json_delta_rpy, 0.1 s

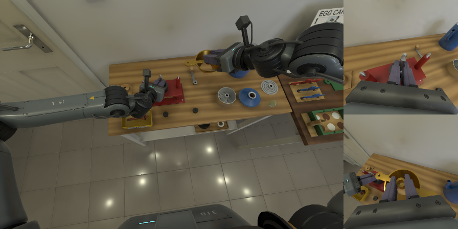R 548 -193 1086, 66 39 -64, 51 -86 0, 23. L 552 0 944, 74 -38 -56, -46 -89 0, 11. Base. Camera 212 -7 1490, 31 -4 -95, -13 -99 0

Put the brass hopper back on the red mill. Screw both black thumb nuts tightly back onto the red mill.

{"right": {"grip": 0.00}, "left": {"grip": 0.35}}
